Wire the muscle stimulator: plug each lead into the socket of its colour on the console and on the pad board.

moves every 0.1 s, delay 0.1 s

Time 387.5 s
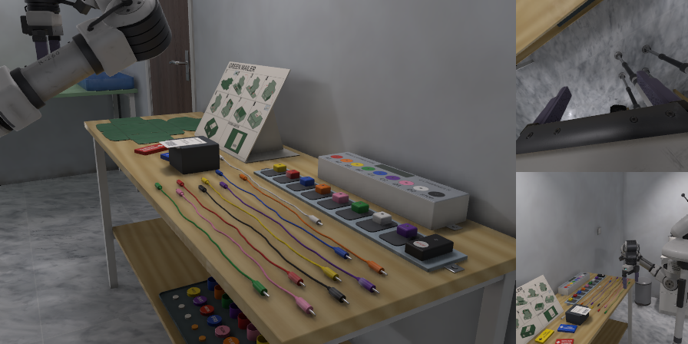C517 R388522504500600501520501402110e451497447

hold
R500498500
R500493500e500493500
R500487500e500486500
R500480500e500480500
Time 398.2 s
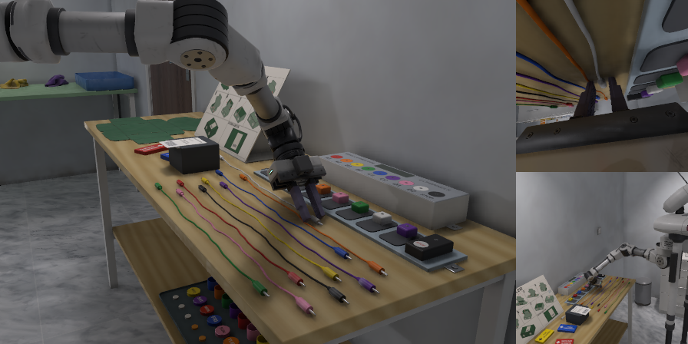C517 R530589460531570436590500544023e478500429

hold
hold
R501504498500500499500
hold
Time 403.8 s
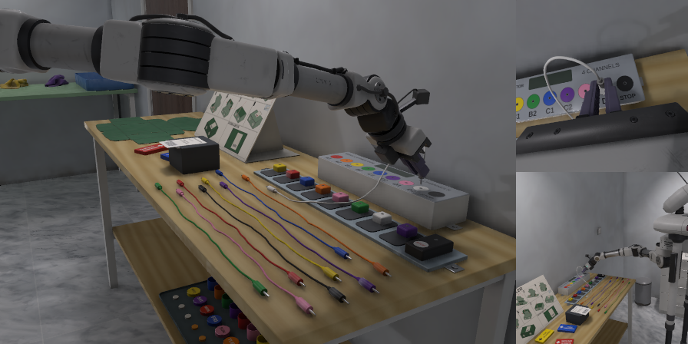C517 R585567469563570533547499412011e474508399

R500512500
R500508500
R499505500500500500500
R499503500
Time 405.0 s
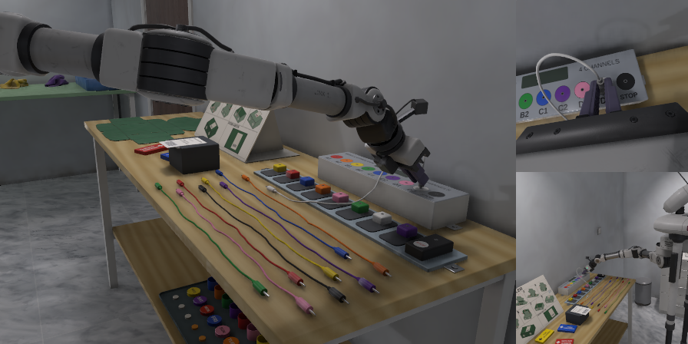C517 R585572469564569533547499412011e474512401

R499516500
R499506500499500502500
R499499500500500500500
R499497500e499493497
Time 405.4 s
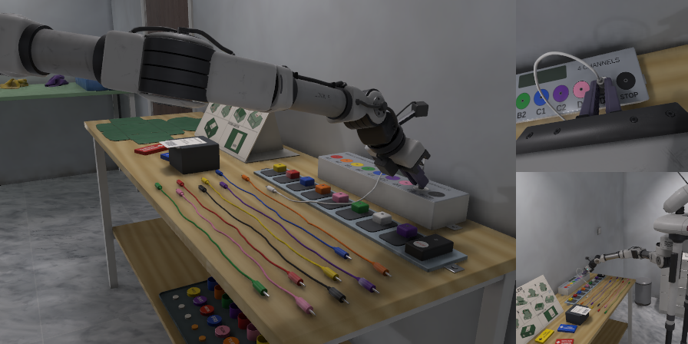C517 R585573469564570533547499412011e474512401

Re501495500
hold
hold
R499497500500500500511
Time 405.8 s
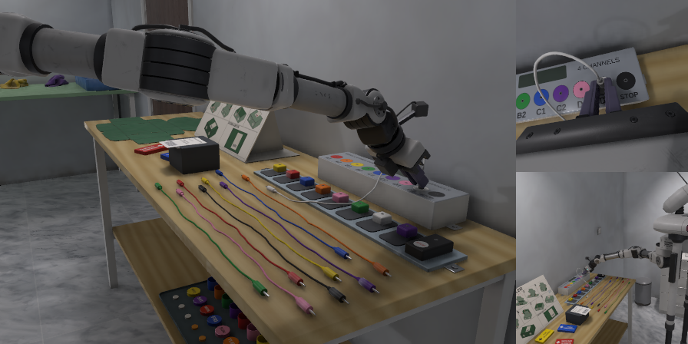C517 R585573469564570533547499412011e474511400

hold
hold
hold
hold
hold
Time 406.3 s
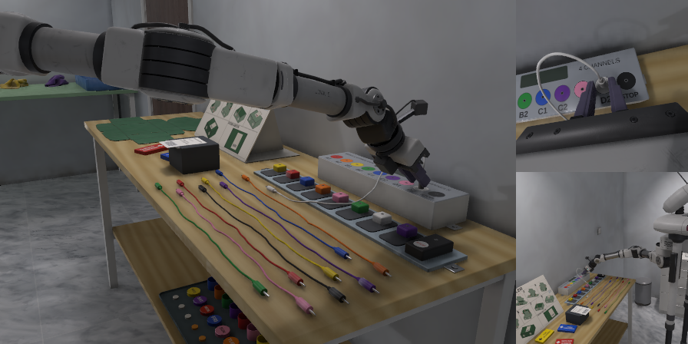C517 R585572469564570533547499412022e474510400

R499498499
R495486498501501501500
R490473496501502503500
R486469497502505508500
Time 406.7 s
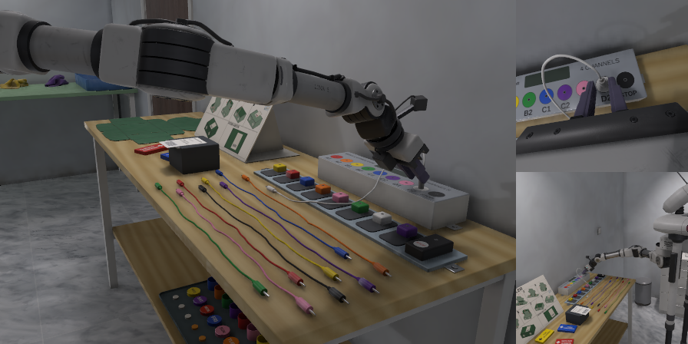C517 R583568469563570533546500411022e474509399

R485473499504509513500e499477496
R483479501504511515500
R480483503504511515500
R478487506504511516500
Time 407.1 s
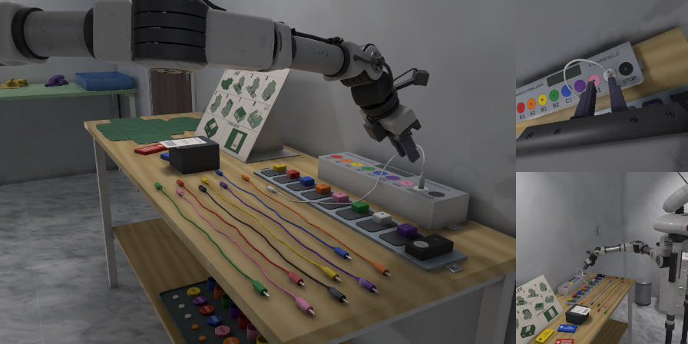C517 R577558468554579529534511407022e474500396

R477490507504511516500
R476493509504511516500
R475496510505511515500
R475499510505511515500e501494504
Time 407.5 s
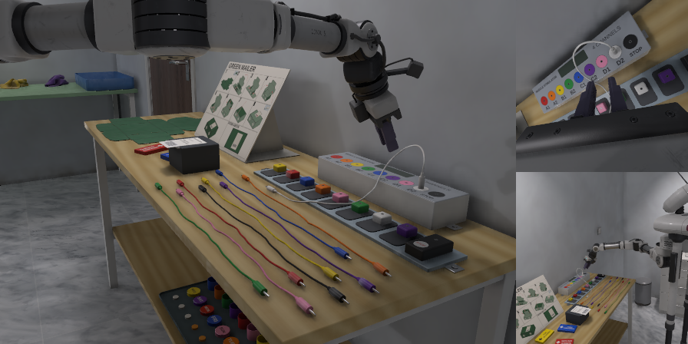C517 R565554472538588527511525404022e474496398

R475501510504511516500
R476502511504511516500
R476503511504511516500
R476504511504511515500
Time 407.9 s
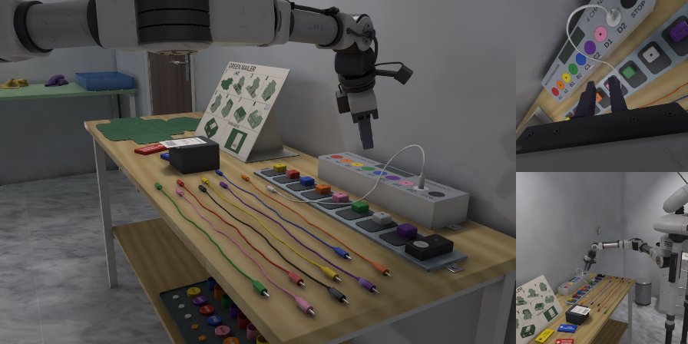C517 R556554476525593528492531405022e474495399

R476505511504511515500
R476506511505511516500
R477506511505511516500e501506503
R477507511505511515500e502505503
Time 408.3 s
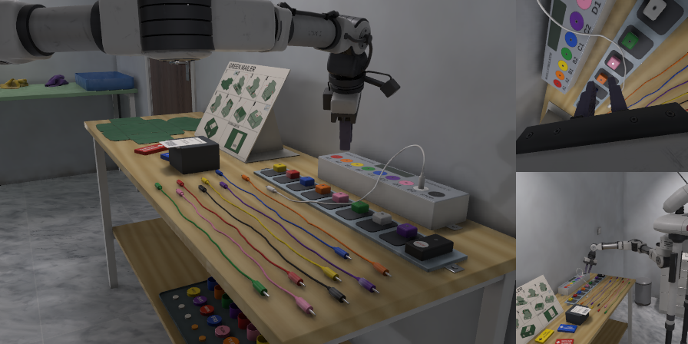C517 R545557481506594533467533412022e475498401

R477508512504511515500
R477509511504511516500
R478509511505511516500
R478511511505511515500
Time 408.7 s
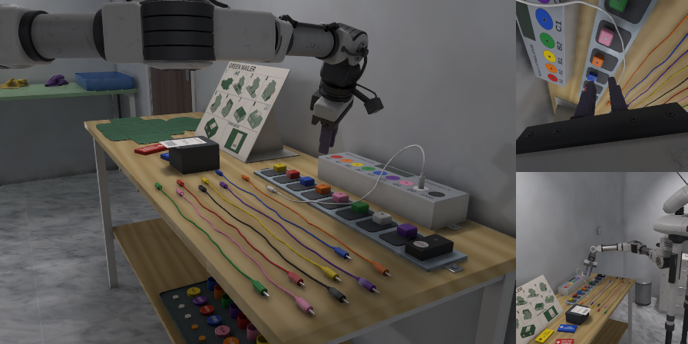C517 R537560486493592538449530419022e475500401

R478511510504511515500
R478512510504510515500
R479513511505511515500
R479514511505511516500e497516496
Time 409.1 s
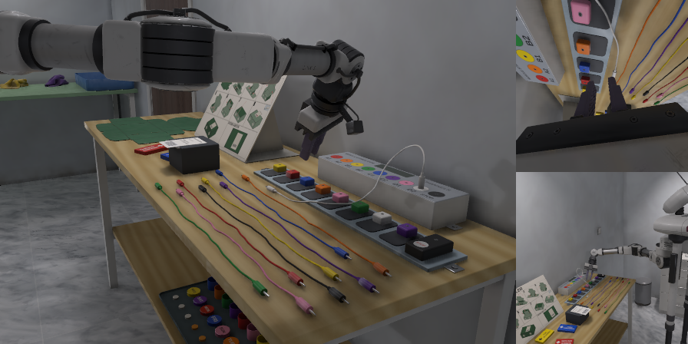C517 R527566491479586548429520432022e474508400

R480514510505511516500
R482516509505511515500
R482519508504511515500
R483519507503509513500
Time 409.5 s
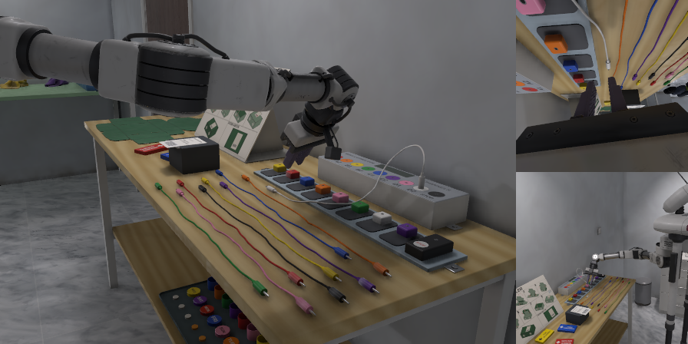C517 R520571495471577556417509444022e473514398

R485519507503507510500
R491512504
R497505501
R500500500500500500500
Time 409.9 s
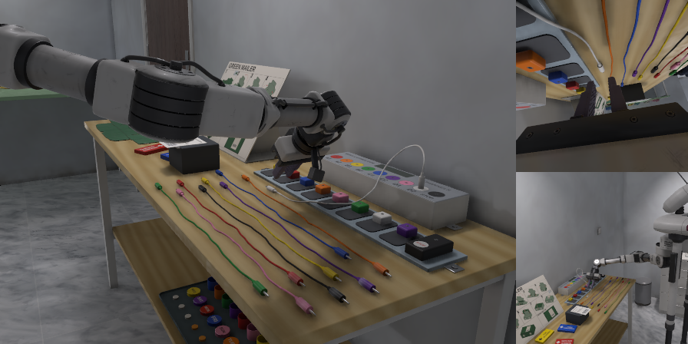C517 R515578497467572562412501452022e471522397

hold
R500501501
R497509508500499500500
R492517515500498500500e502506512
R490522519500497500500e502509516
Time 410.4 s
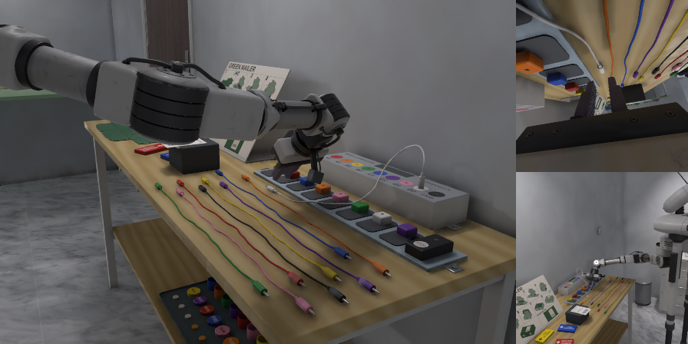C517 R514580499466571561413501451022e471523398

R490523518500497500500e501511517
R492521515e500511514
R495516510e500508509
R497508505
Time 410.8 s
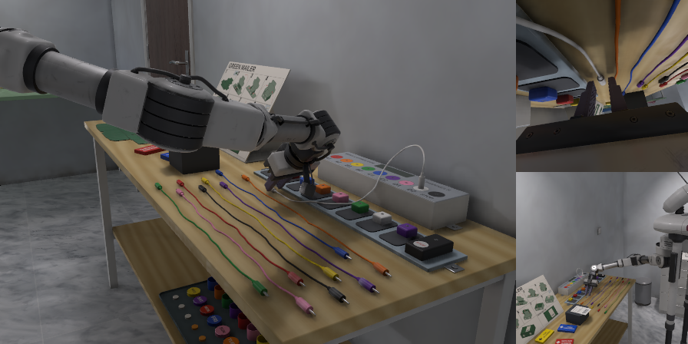C517 R510589506464571560415501448022e472527404

R499503501
hold
hold
R500501500500500500479
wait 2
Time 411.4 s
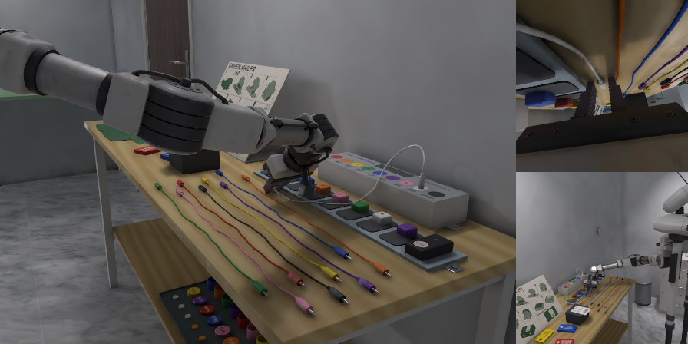C517 R510590506464571560414501448022e472528405

hold
hold
hold
R501493500500499499500
R501478500499498497500
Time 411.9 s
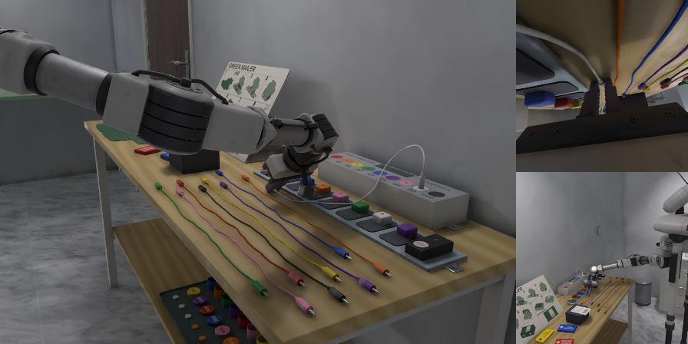C517 R510590506464571560415501448011e472528405

R504467498498495493500
R506465495497491488500e506467495
R509468493496489485500e506466497
R513471490495489484500
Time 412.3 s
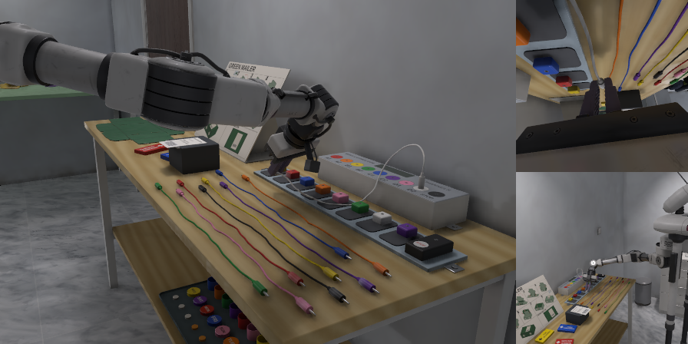C517 R512577505468578555420509440011e474519404

R516474487496489484500
R517476485496488484500
R519479483496489484500
R520482482495489484500
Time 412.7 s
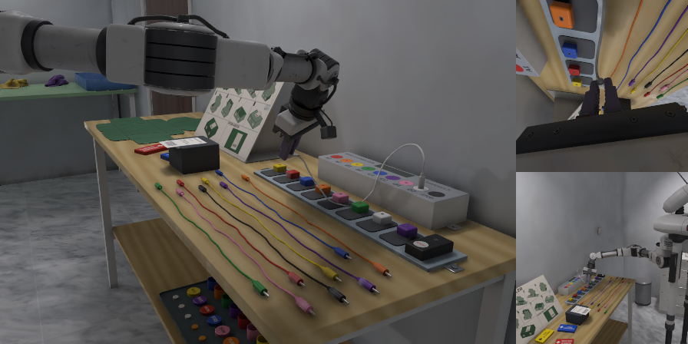C517 R519565499481588544437523426011e475506402

R520485481495489485500e499480494
R521487481496489485500e498481493
R521489481496489484500e497482491
R521490481496488484500
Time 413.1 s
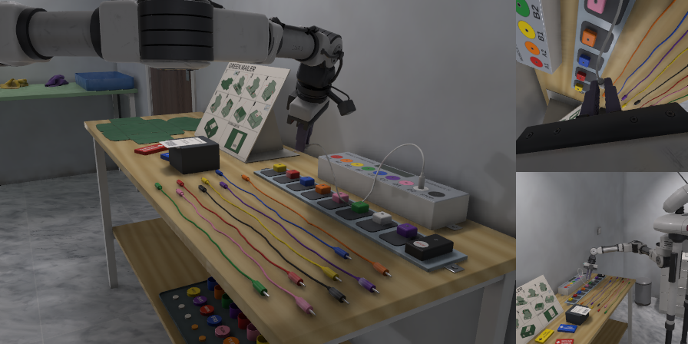C517 R528559491495593536456530415011e474498399

R520491480495489484500
R520492480495489484500
R520494480496489484500
R520495479496489484500
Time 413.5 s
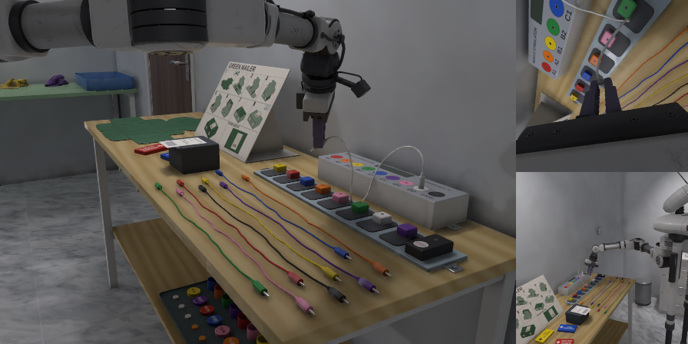C517 R536556482512595530478532408011e473494394

R520496479496489484500e494490486
R520497480496489484500
R520498480496489484500
R519500479496489484500
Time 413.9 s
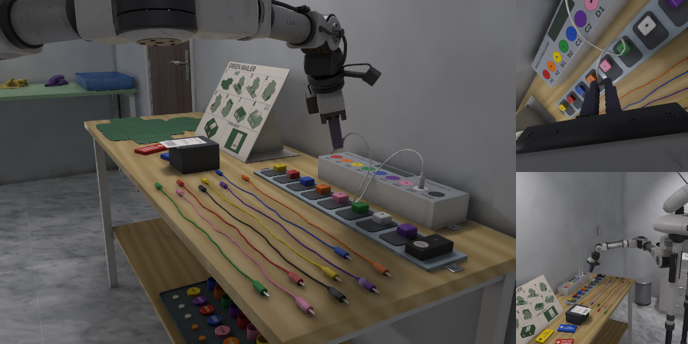C517 R544554475527592527498529404011e471491390

R519502479495489484500
R519503480496489484500
R519504480496489484500e493502485
R518507480496489484500e492503484
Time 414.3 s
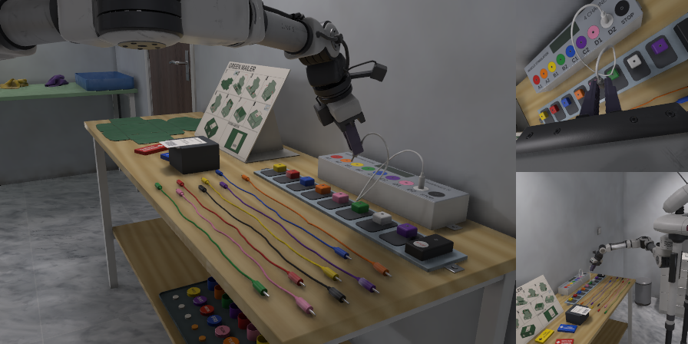C517 R552555466543586527519520404011e468492383

R517510481496489484500e493506486
R516513481496489484500
R514518483496489484500
R513525485496489485500
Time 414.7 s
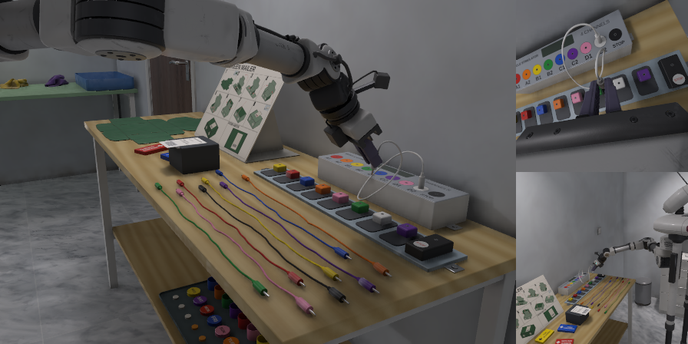C517 R559561457559575530540505409011e464496375

R509531490497492489500
R505533495499496494500e500522500
R502525498e501515502
R501512499500500500500
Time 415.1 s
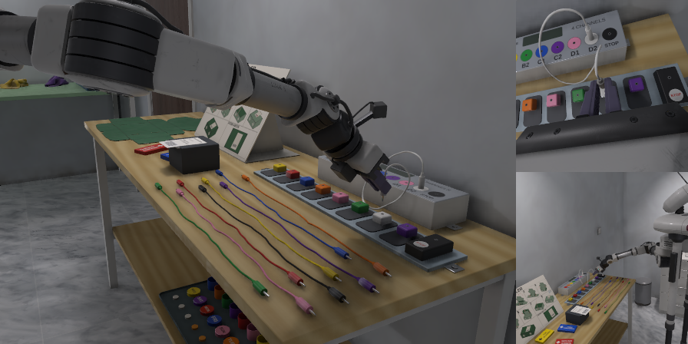C517 R562572454564569533548498412011e463504373

R500504500
hold
hold
R500504500499500500500
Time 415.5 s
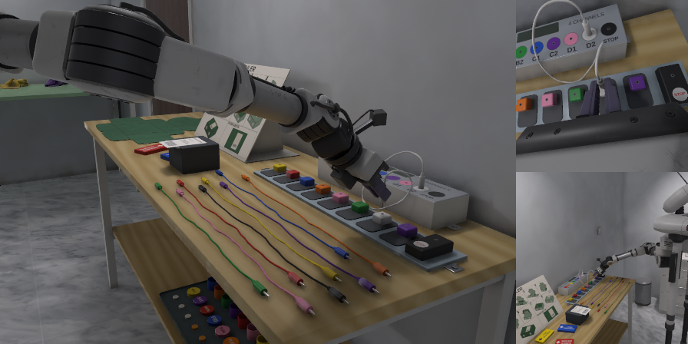C517 R562574454564570533547498412011e463506374

R501509501
R501511501
R500510501
R500511500
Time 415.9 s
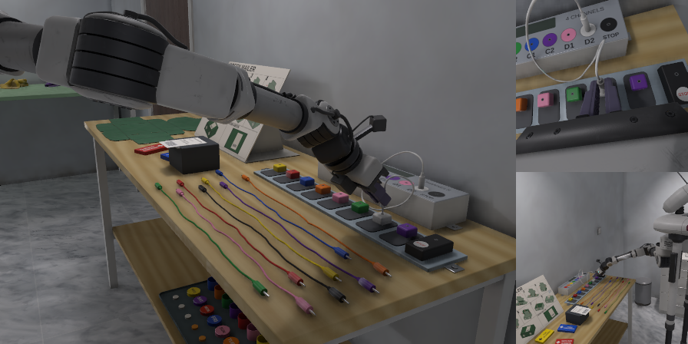C517 R562578454564570532547498412011e463508375

R499515500499500501500
R499518500499500502500
R499518500499500503500
R499518500499500504500
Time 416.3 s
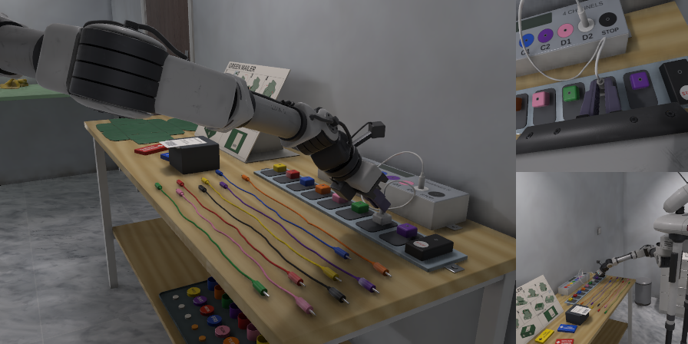C517 R562580454564569532547497412011e463510375

R499514500
R499505500499500502500
R499498500500500501500e500494499
R499497500500500500500e501495500
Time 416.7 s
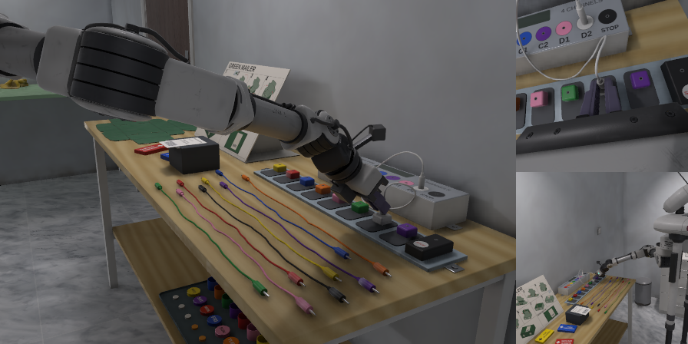C517 R562581454564570532547497412011e463511375

hold
hold
hold
R499497500500500500511
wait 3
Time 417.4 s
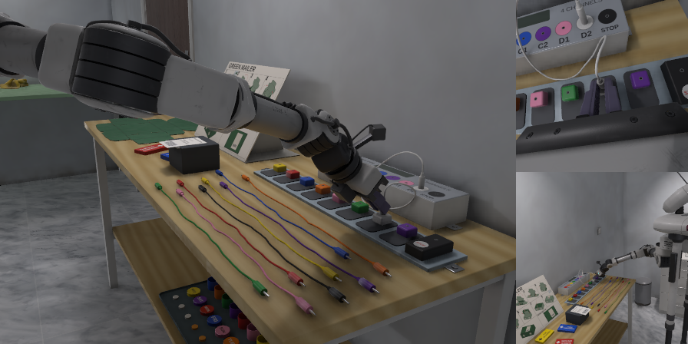C517 R562581454564570532547497412011e463510375

hold
R500499499
R498493498499499501500
R494479496498498501500
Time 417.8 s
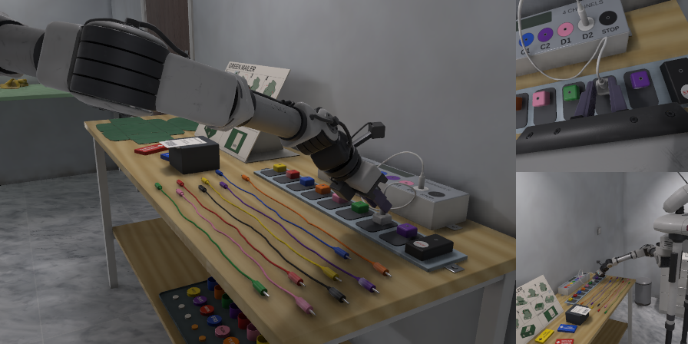C517 R562580454564570532547497412022e463508375

R491472495494496502500
R491476495489493504500
R493483495485490505500
R495486495484489506500
